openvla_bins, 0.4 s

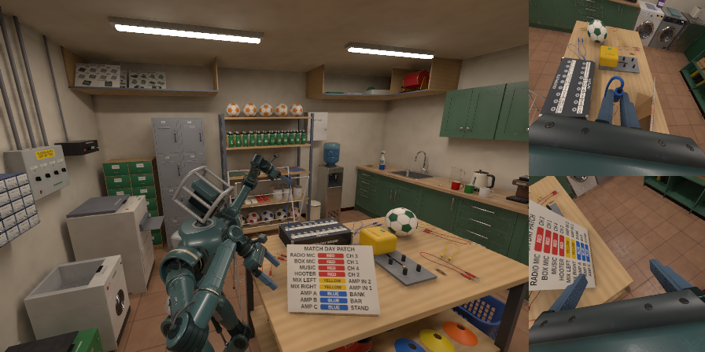R 37 352 793, 72 69 8, -13 24 -96, 110. L 134 28 1241, 83 52 22, 11 23 -97, 13. Base. Camera 862, -1 -97 -23

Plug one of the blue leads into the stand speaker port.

128 128 128 128 128 128 255 128 128 128 128 128 128 0 128 128 128
